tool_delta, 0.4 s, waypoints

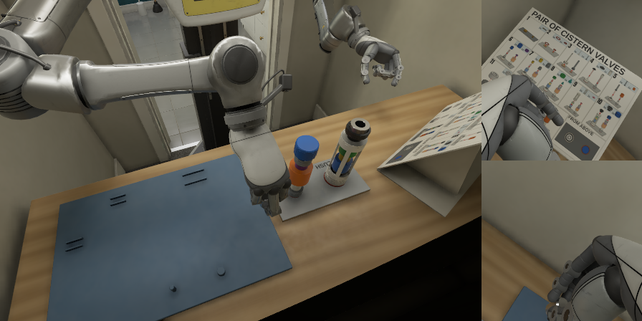R 36 409 232, 0 100 -1, 34 -1 -94, 7, tips 16 37 134, 25 55 134, 7 65 135, -11 46 61. L 384 435 616, -19 41 -89, -98 0 21, 36, tips 13 -15 134, 16 -87 136, 7 -47 80, -11 -44 71. Base. Camera 600, -3 79 61, 100 3 0

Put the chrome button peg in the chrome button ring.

R606476445500500500493t499514496i499496498m500491496r500500500 L500500500500500500499t500500500i500500500m500500500r500500500 B500500500
